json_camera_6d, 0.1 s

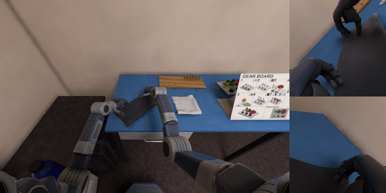R 26 -1 860, -6 54 84, -27 -82 50, 31, tips 15 24 125, 24 70 126, 6 70 125, -10 40 66, -21 39 59. L -145 88 775, 8 54 84, -39 79 -47, 32, tips 15 -23 124, 24 -70 125, 6 -70 125, -9 -40 66, -21 -39 60. Base. Head 0 46. Camera 1478, 0 -70 -72
{"right": {"position": [0.026, -0.001, 0.860], "rotation": [-0.960, 0.198, -0.197, -0.273, -0.820, 0.503], "gripper": 0.031, "thumb": [0.015, 0.024, 0.125], "index": [0.024, 0.070, 0.126], "middle": [0.006, 0.070, 0.125], "ring": [-0.010, 0.040, 0.066], "little": [-0.021, 0.039, 0.059]}, "left": {"position": [-0.145, 0.088, 0.775], "rotation": [0.915, 0.292, -0.278, -0.395, 0.790, -0.469], "gripper": 0.032, "thumb": [0.015, -0.023, 0.124], "index": [0.024, -0.070, 0.125], "middle": [0.006, -0.070, 0.125], "ring": [-0.009, -0.040, 0.066], "little": [-0.021, -0.039, 0.060]}, "base": [0.000, 0.000, 0.000], "head": [0.002, 0.799]}

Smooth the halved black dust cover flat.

{"right": {"position": [0.024, 0.002, 0.863], "rotation": [-0.956, 0.210, -0.207, -0.288, -0.816, 0.501], "gripper": 0.032, "thumb": [0.016, 0.023, 0.125], "index": [0.024, 0.070, 0.126], "middle": [0.006, 0.070, 0.125], "ring": [-0.010, 0.040, 0.066], "little": [-0.021, 0.039, 0.059]}, "left": {"position": [-0.144, 0.092, 0.774], "rotation": [0.921, 0.282, -0.270, -0.382, 0.793, -0.474], "gripper": 0.036, "thumb": [0.016, -0.019, 0.125], "index": [0.024, -0.070, 0.125], "middle": [0.006, -0.070, 0.125], "ring": [-0.010, -0.040, 0.066], "little": [-0.021, -0.039, 0.059]}, "base": [0.000, 0.000, 0.000], "head": [0.003, 0.799]}
